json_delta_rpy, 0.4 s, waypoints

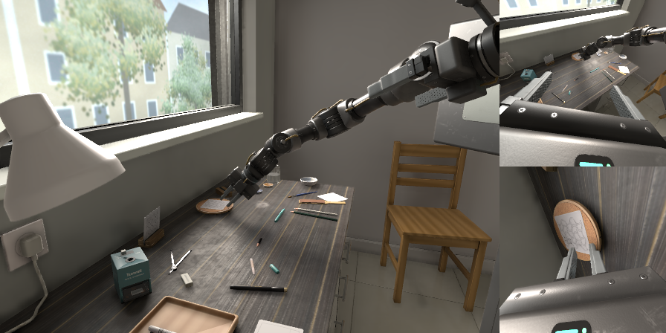R 551 -628 48, 57 -35 -74, -61 41 -67, 24. L 378 -23 440, 22 -88 -41, -97 -18 -15, 110. Camera 770 412 461, -27 -93 -26, -96 28 -1

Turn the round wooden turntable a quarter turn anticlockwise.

{"right": {"position": {"x": 20.3, "y": -9.0, "z": 1.6}, "rotation": {"roll": 9.6, "pitch": -2.1, "yaw": -10.5}}, "left": {"position": {"x": 0.3, "y": 0.0, "z": -0.1}}}
